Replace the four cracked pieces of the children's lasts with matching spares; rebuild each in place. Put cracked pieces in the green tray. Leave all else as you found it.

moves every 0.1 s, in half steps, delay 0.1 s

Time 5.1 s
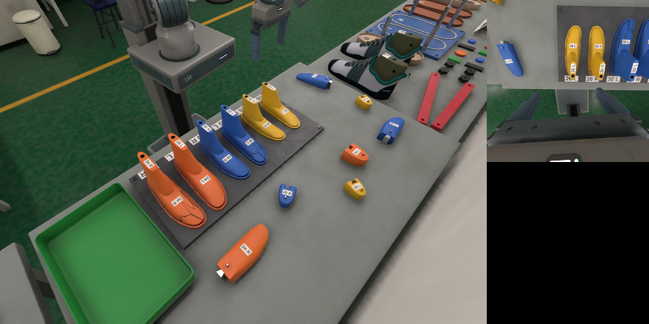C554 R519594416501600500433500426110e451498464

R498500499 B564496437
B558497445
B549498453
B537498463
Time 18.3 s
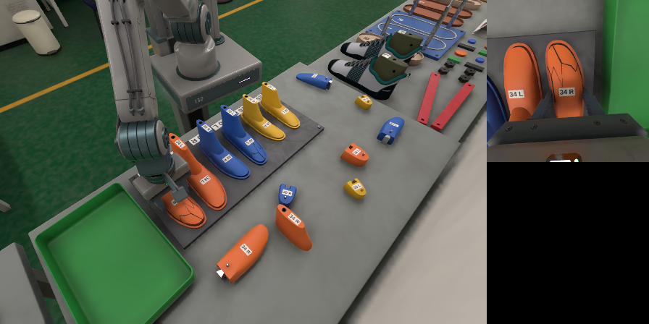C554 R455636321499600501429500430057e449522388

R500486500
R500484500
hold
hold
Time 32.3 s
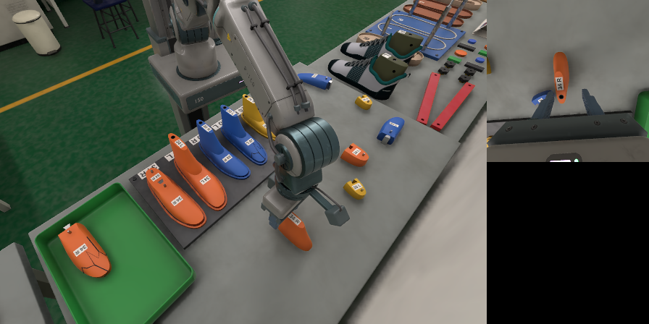C554 R521622304500600500428500431055e483538379

R519500496
hold
hold
hold
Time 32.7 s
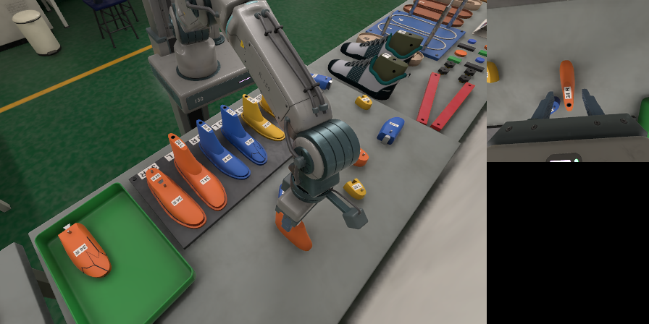C554 R527622303500600500428500431055e487542378

R500526500
R497550501
R497556501
R498538499
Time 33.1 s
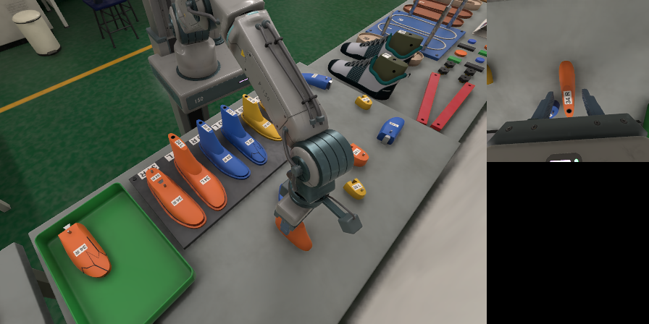C554 R527627303500600500428500431055e487543377

R500518500
hold
hold
R499500502500500500460
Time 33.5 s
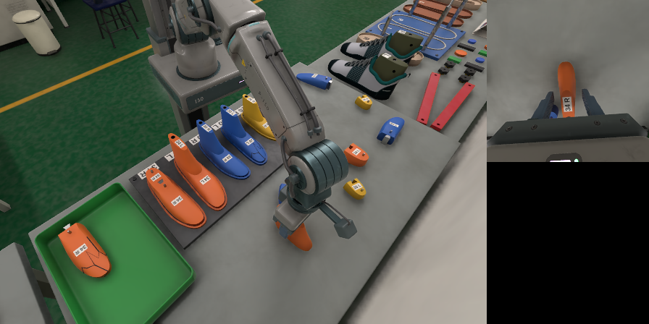C554 R527632303500600500428500431055e488545376

R500500500500500500460
R500500500500500500463
hold
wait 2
R490476503
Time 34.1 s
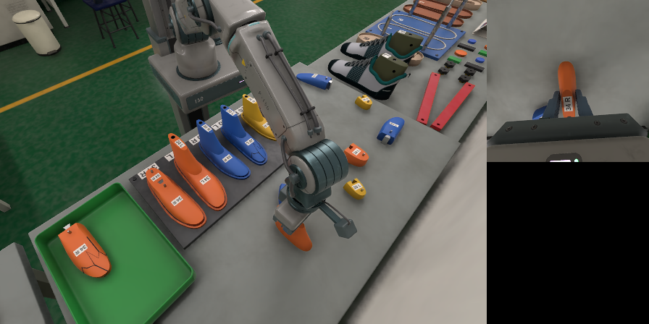C554 R527632303500600500428500431029e488545376

R477454508
R448442518
R420448529
R402458533
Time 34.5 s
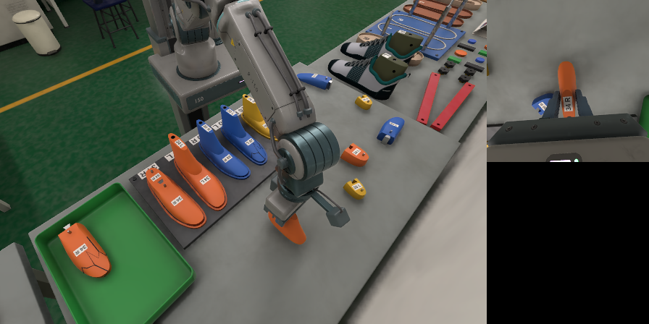C554 R520624306500600500428500431029e484538379

R398466536
R399476538
R398480537
R396482537
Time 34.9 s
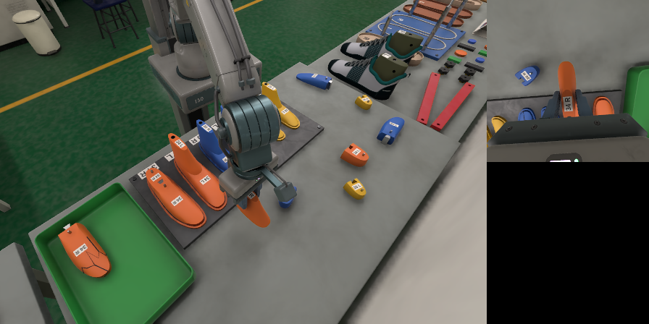C554 R499618313500600500428500431029e472524387

R396484537
R398486537
R398488537
R396488537
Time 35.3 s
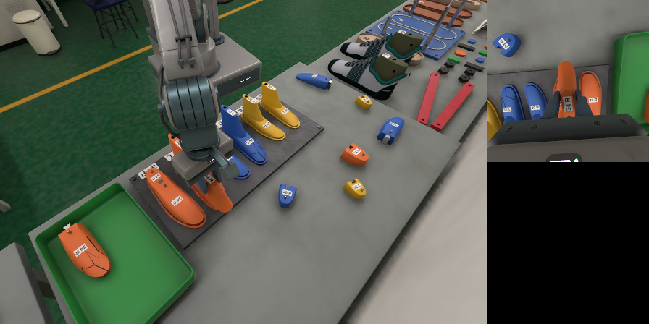C554 R478615321500600499428500431029e462515395

R395490539
R395492539502500501500
R398498537
R408508533
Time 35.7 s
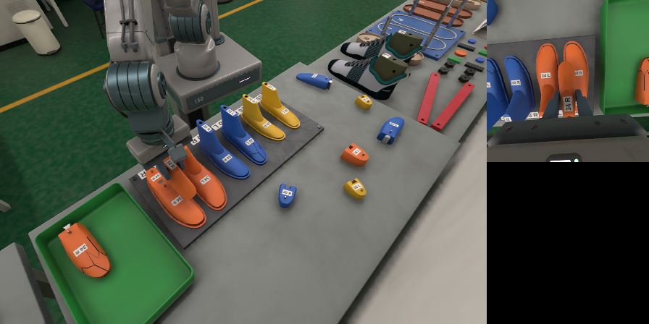C554 R459614328500600500428500431029e453510402

R425516529
R456512515
R485504505
R500500500
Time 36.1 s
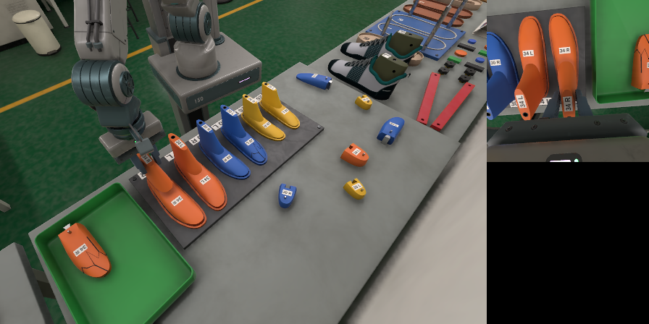C554 R443616333500600500428500431029e447508405

hold
hold
R500504500
R500510500498498499500
R500516500
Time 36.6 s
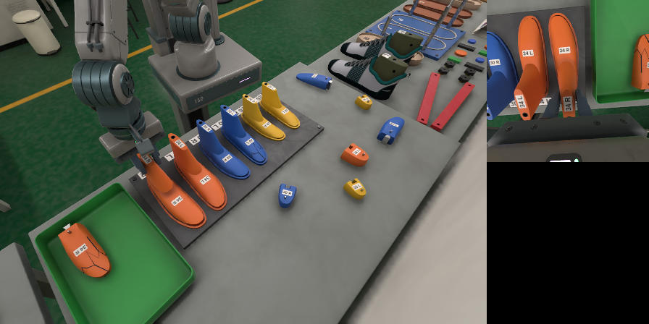C554 R443616333500600500428500431029e447508405

R500518500
R500520500e493508491
R502520501e493508491
R502518501e495506492
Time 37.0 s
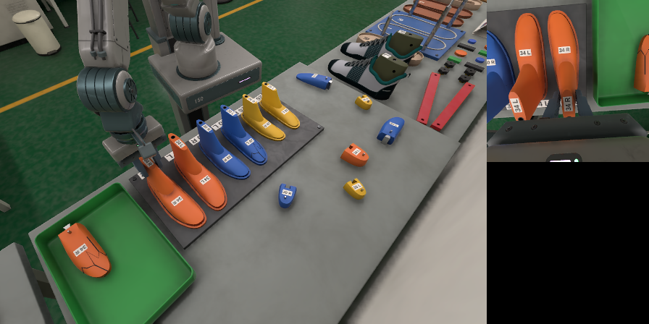C554 R443620333500600499428499430029e447509404

Re498504495
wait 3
R502506501
R502502501500500500520
hold
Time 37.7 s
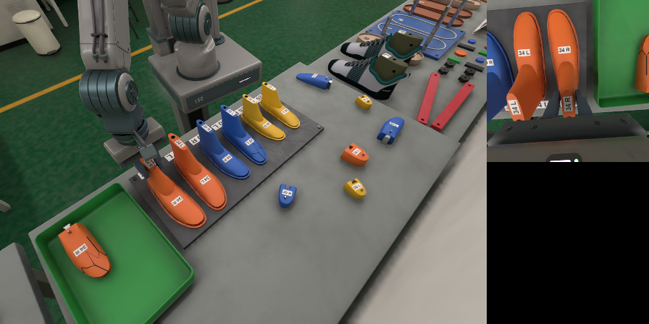C554 R443621333500600499428499430029e446510403

hold
hold
hold
hold
R498474499
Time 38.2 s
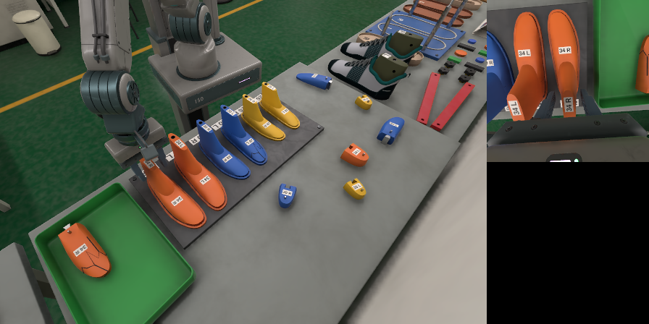C554 R444621333500600499428499430049e446510403

R501448503
R516434515500502500500
R535442531502502501505
R553468546
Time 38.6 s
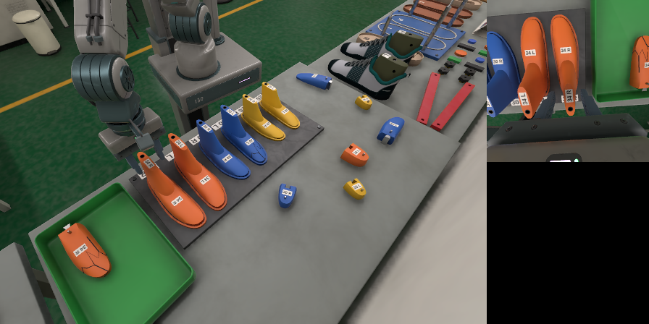C554 R444613334500600499428499431049e447506408

R562496556
R558510555
R549512545
R529508526501502498500
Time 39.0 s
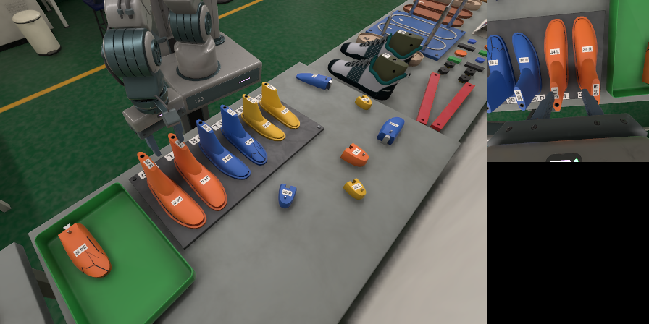C554 R456610345499600500428499431054e452502417

R511502511
hold
hold
hold
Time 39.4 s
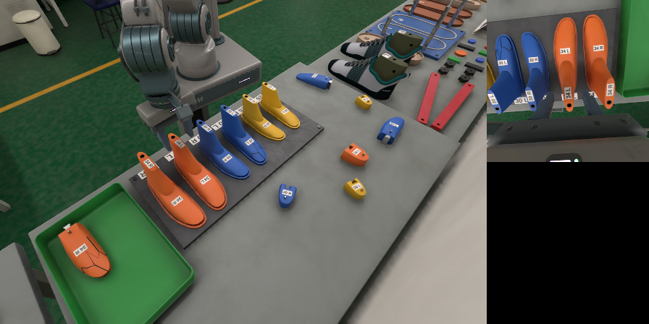C554 R460610348500600500427500431054e454501419

R499528502
R499552502
R499556502
R500540500
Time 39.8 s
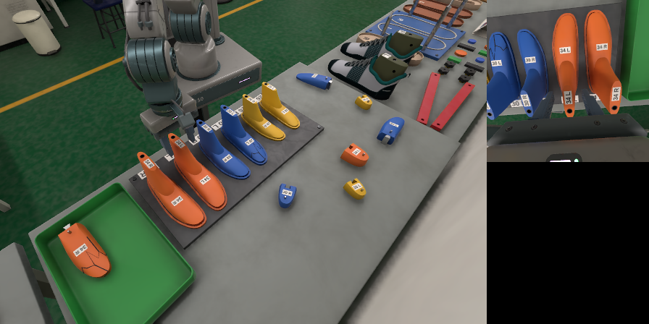C554 R460617348500600500427500432054e453502416

R501520503
hold
R500500500
R500500500500502500460
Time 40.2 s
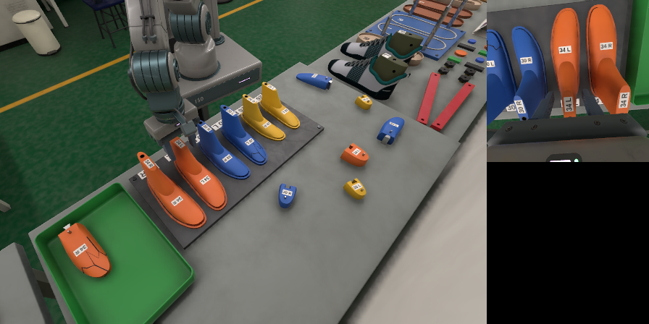C554 R460621348500600500427500432054e453504413

R500500500500502500460
R500500500500500500460
R500500500500500500470
hold
R500500500500500500500
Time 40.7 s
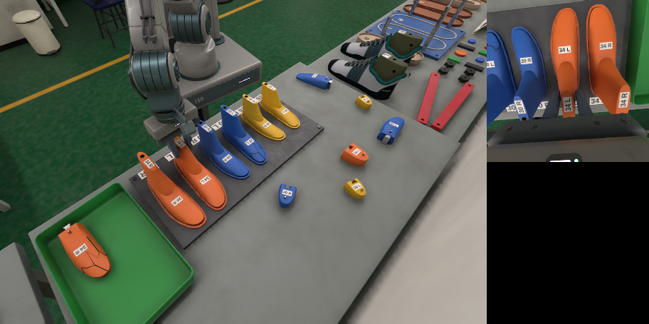C554 R460621348500600500427500432029e453504413

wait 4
R500498500
R500496500
hold
R500494500
R500494500
R500492500
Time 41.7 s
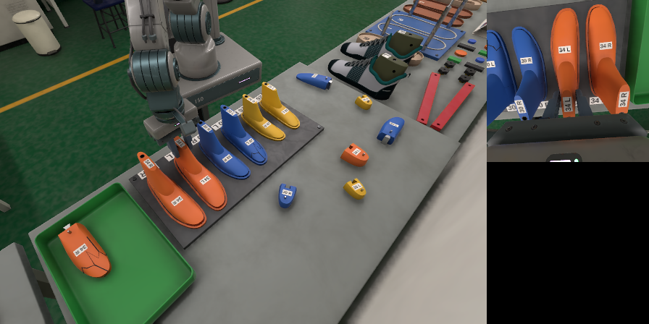C554 R460621348500600500427500432029e453503413

hold
R497490501
R497478501
R500468500
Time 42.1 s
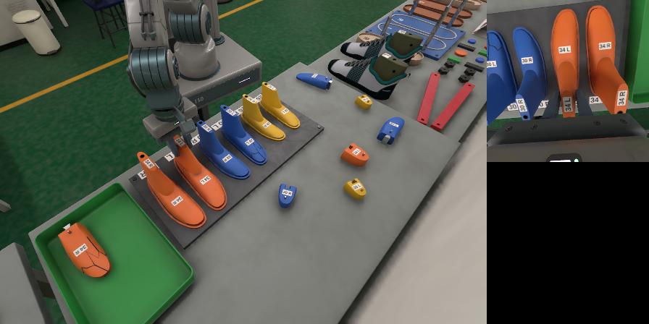C554 R459619348500600500427500432029e453503414

R500476500
R500490500
hold
hold
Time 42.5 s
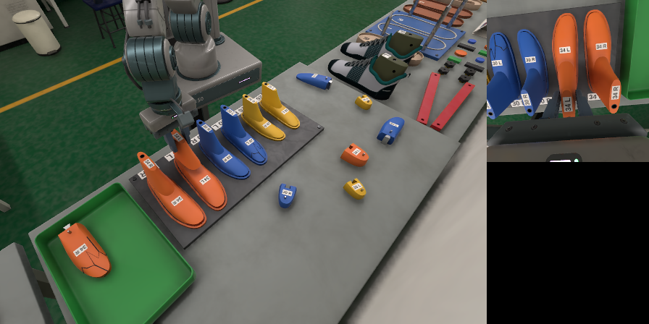C554 R459615348500600500427500432029e453502417

hold
R528492479
R558488456
R584494438
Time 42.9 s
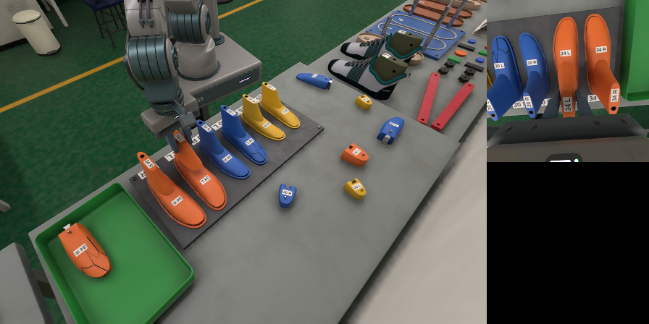C554 R463614346500600500427500432029e454502416

R590504434
R593510431
R594514429
R594516429
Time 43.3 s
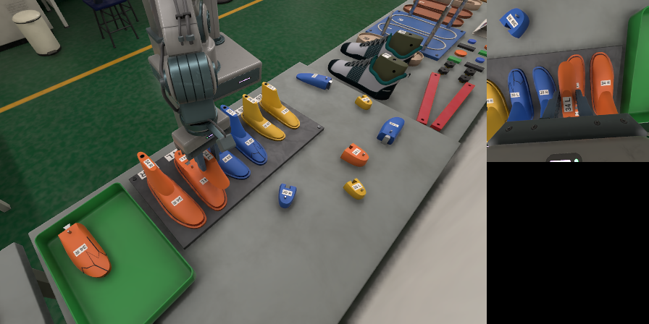C554 R481615332500600501427500432029e460508405

R593518431e538554435
R593518431
R591522430
R591526430497498501500
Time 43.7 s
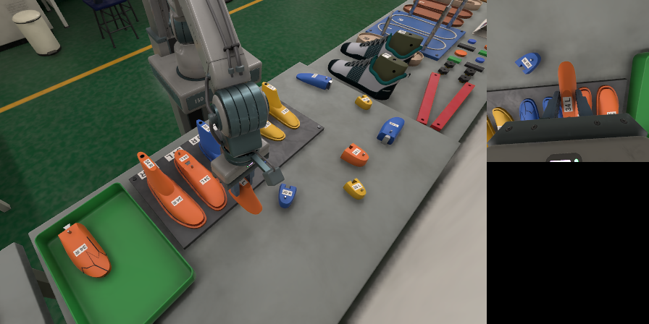C554 R500618318500600501427501432029e468519391

R591532432
R581540439
R567550449
R540546468
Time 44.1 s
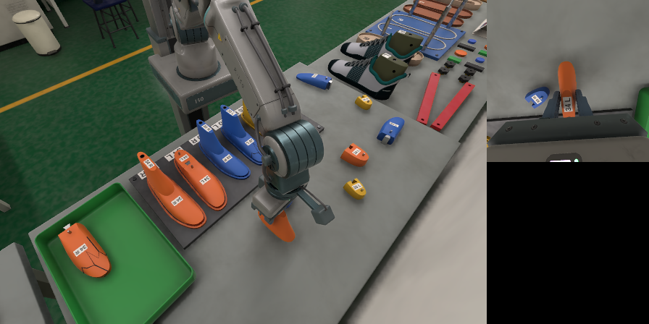C554 R518626305499600500427500431029e480536379

R518536488
R501518498
R497506501501500498520
hold
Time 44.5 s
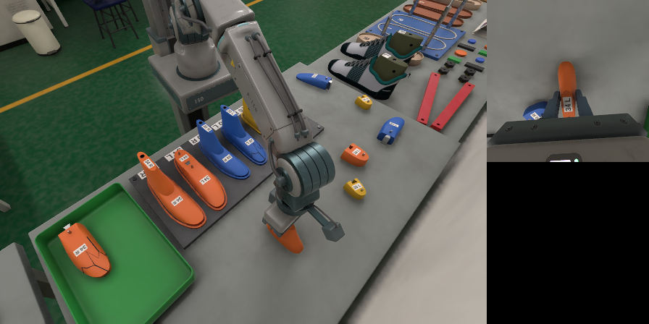C554 R522632302500600500427500431034e484544375

R500502500500500500500
hold
hold
hold
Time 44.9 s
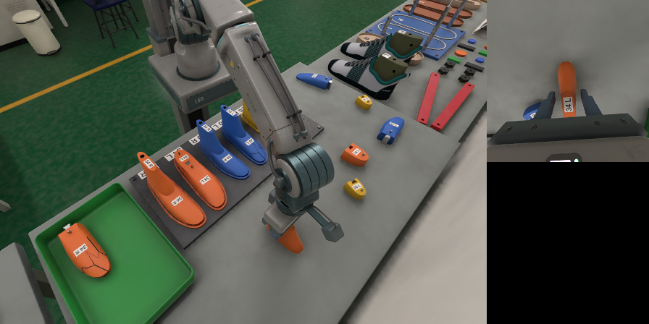C554 R522633302500600500427500431049e484545375

R494474504
R482452512500500500513
R455458534
R428486554500502500500
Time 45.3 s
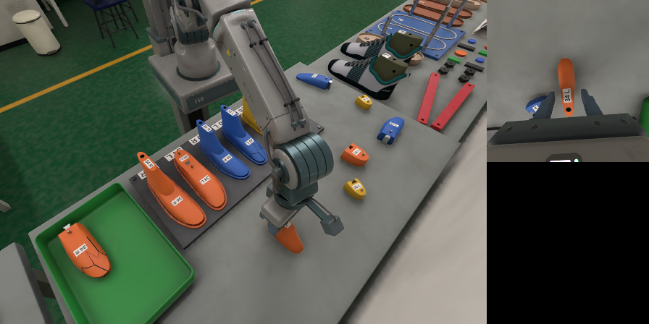C554 R519627303500600500427500431062e483541377

R415500564
R412500567
R414500567
R415500566
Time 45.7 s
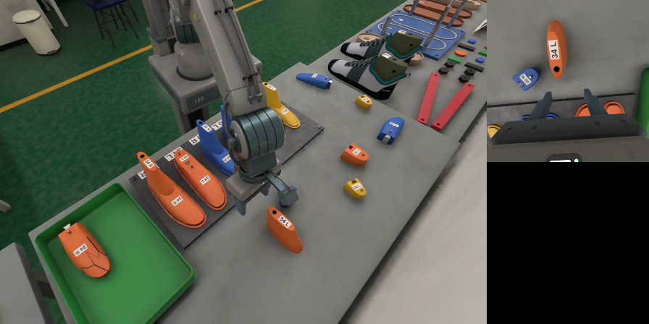C554 R502626316500600499427500432062e473526385

R415500564
R415502566502502501500
R413502565
R413502565
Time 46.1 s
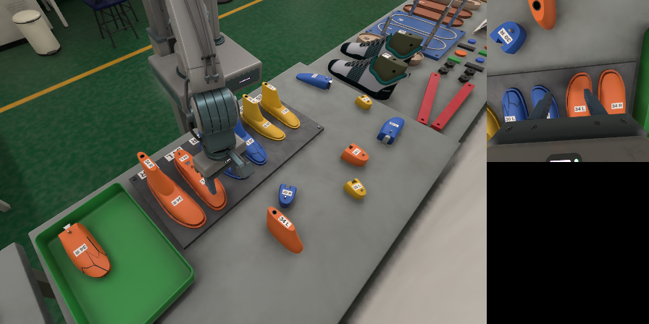C554 R485627330500600500426500433062e464516394

R413500565
R415500566
R420500561
R430502554500502500500
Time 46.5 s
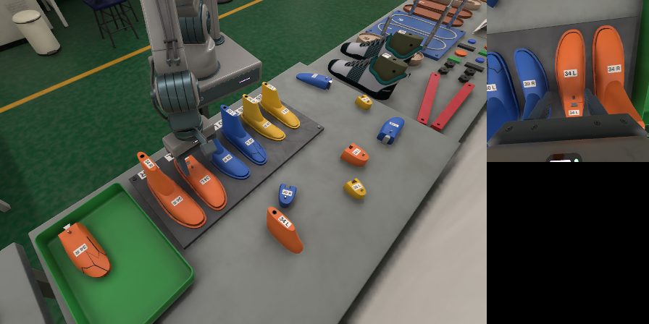C554 R469627341500600500426500433062e456509404

R457502533
R484500513
hold
hold
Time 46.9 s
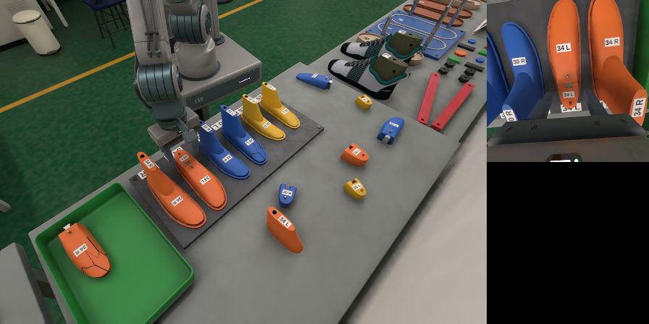C554 R459628349500600499425499433062e453506409

hold
R499522497
R500544496501498498500
R501548498
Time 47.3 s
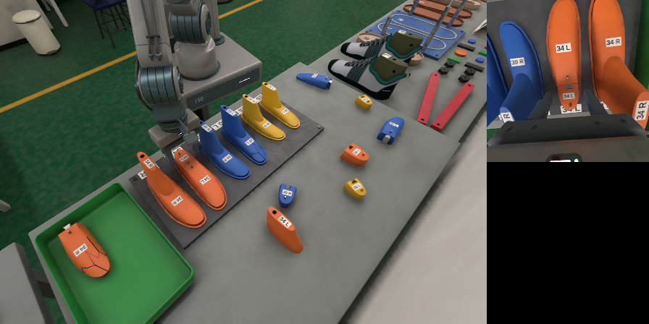C554 R459629349500600499426499433062e453506408

R500534500
R501516503
R500506500
hold
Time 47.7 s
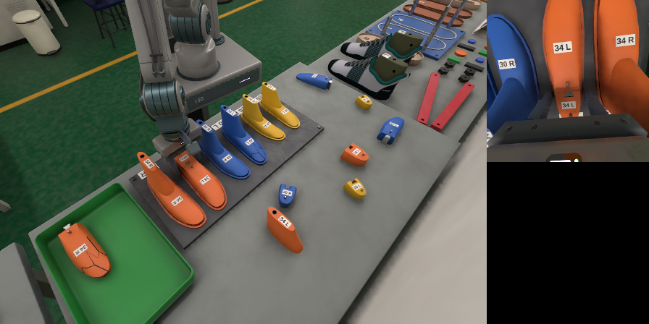C554 R459636348500600500426500433062e452509403

R500500500500500500460
R500500500500500500460
R500500500500500500460
R500500500500500500490
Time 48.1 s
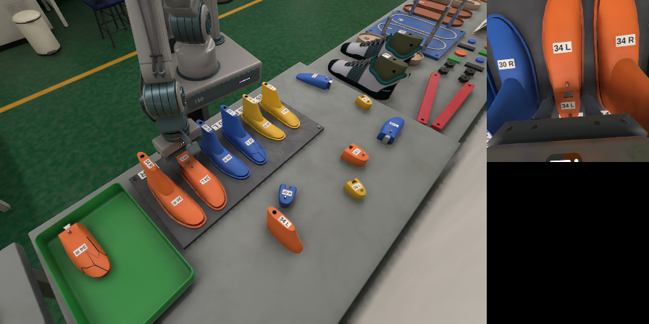C554 R459636348500600500426500433049e452509403

R500500500500500500490
R500500500500500500490
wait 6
R500498500
R500496500
R500494500
R500490500498500499500
R498488499
R500488500
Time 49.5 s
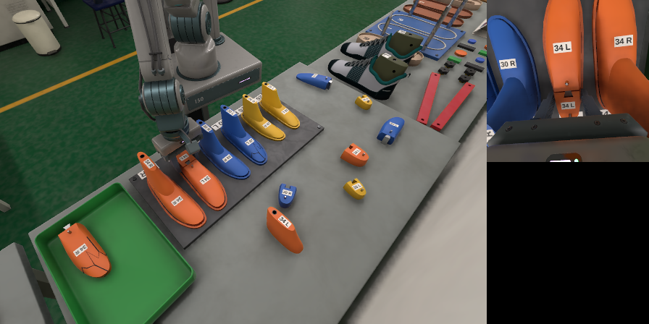C554 R459635348501600499426500433049e452509403

R500486500
R500484500
hold
R500496500
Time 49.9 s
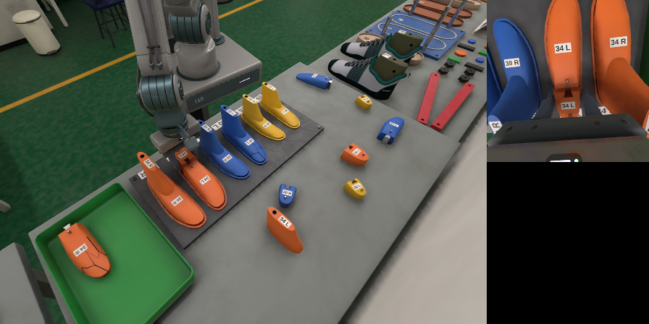C554 R459632348501600499426500433049e452508405

hold
hold
R500482500
R500462500
R498440499
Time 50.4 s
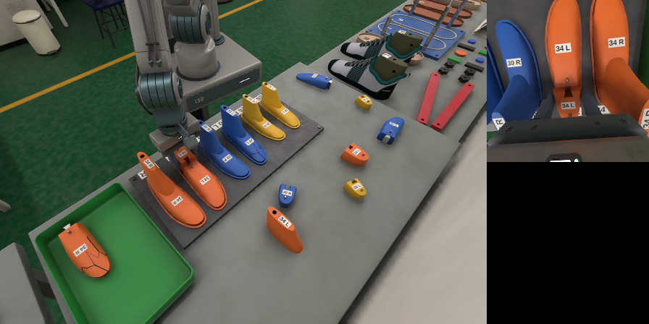C554 R459630348501600499426500433049e452507406

R493428495
R479418481
R465414467
R446428451500498500500e477500504
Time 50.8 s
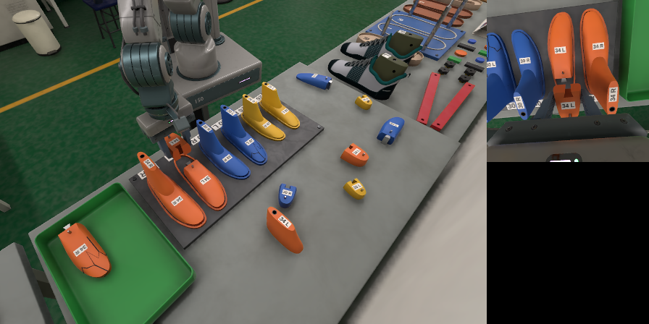C554 R458617347501600499426500433049e452503415

R431452439
R420478428502498501500
R419496426502498501500
R419512426
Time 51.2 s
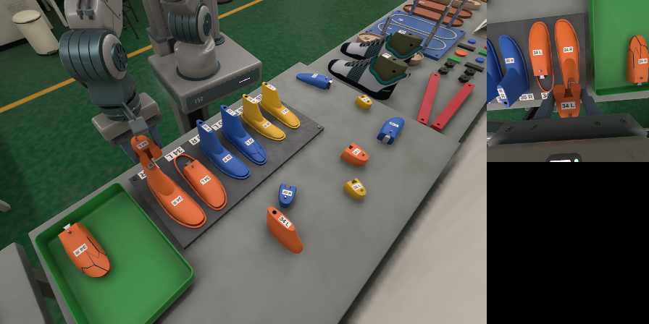C554 R442606333501600500427501431049e447505412

R420522428499496502500
R424538432
R431554439
R443574448499498502500
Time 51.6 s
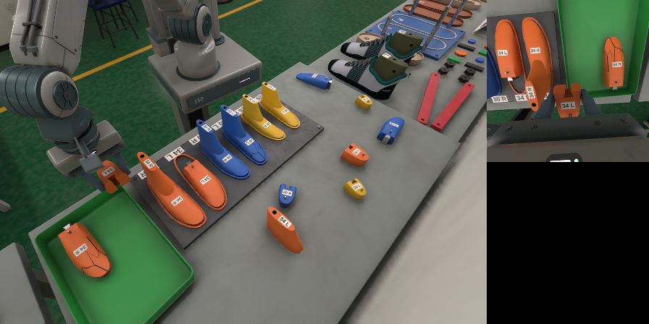C554 R428610321500600500429501430049e439514399

R456586459
R470594473
R482592485
R493572495
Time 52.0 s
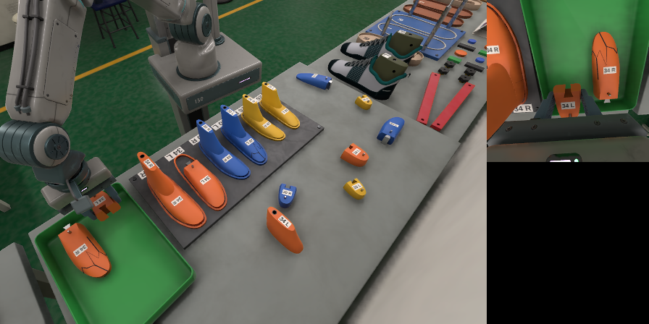C554 R418630311500600500429500429049e433527387

R500546500
R502520501
R500506500500500500513
R500502500
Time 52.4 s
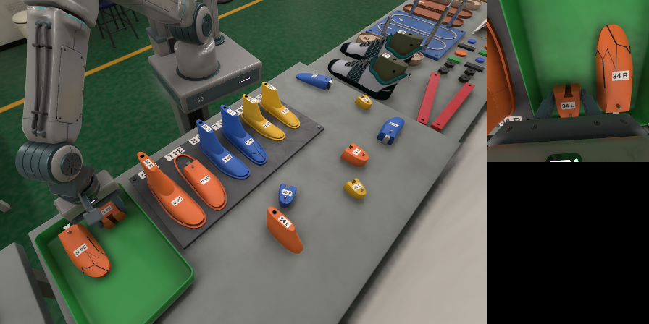C554 R417638311500600500429500430054e432532383

hold
hold
hold
hold
R500462500
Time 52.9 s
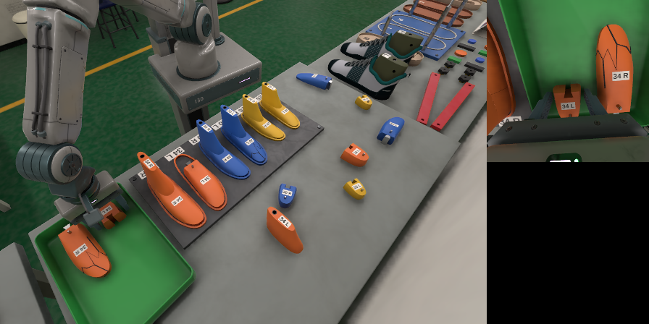C554 R417638311500600500429500430062e432532383

R504426501500498500500
R518400505498490499500
R539400511500478500500
R564412516500464500500
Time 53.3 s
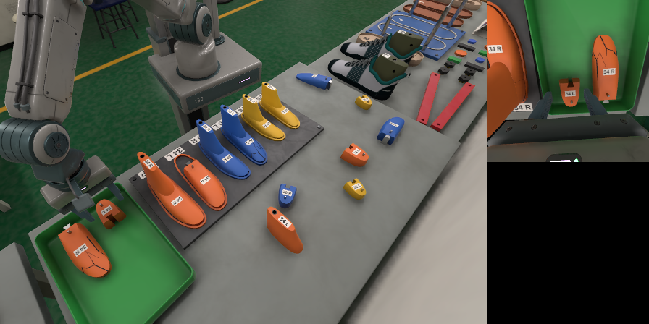C554 R420623312500600499433500426062e433526387

R587432525500452500511
R600452530501446498500
R606468530503442499500
R610480532502440501500
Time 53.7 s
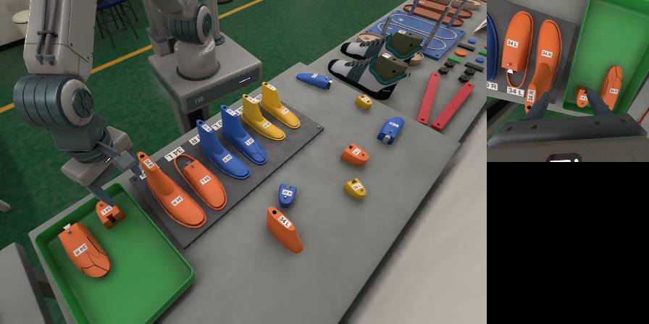C554 R438610317500600500461500408073e439516396

R614490531500438500500
R614496533501438498500e521484517
R612500533501438498500
R612504533500438500500
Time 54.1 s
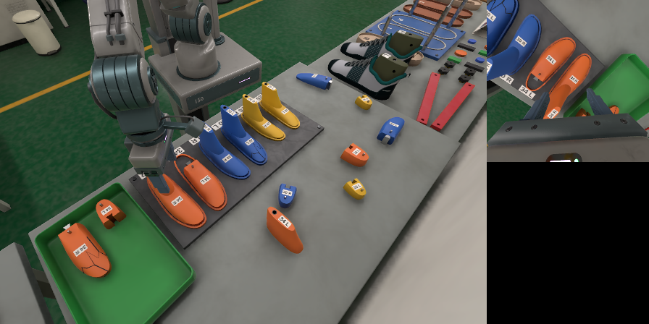C554 R458609323500600500499500400073e446512400

R614508533500438500500
R614512533500438500500
R610514532501440498500
R610516532501440498500
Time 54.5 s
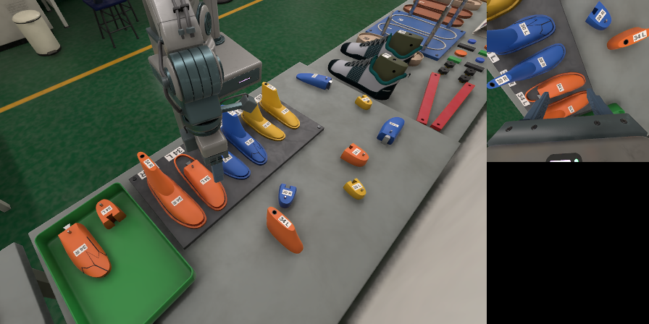C554 R481610329500600500542500409073e451511401

R612518533500440500500
R612518533500438500500
R612518533500438500500
R610518532501440498500
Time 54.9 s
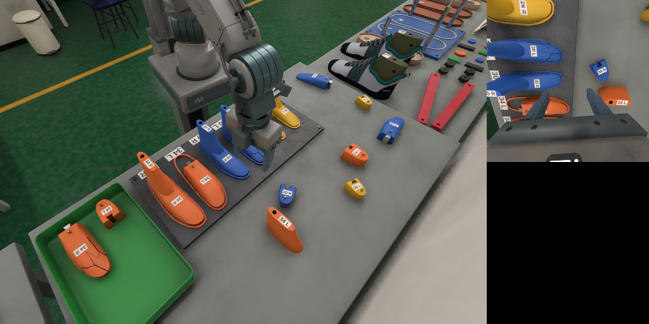C554 R507614337500600500580500440073e458513398

R612518533501440498500
R612520533500440500500
R612520533500440500500
R612520533500440500500
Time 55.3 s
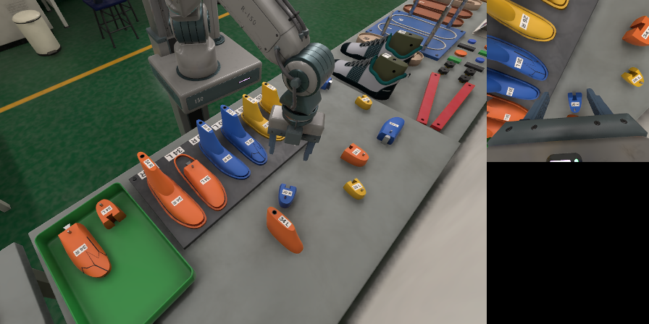C554 R530618344499600500598501480073e467518392

R609520534501438498500
R609520534501438498500
R610520532500440500500
R612522533498440499500
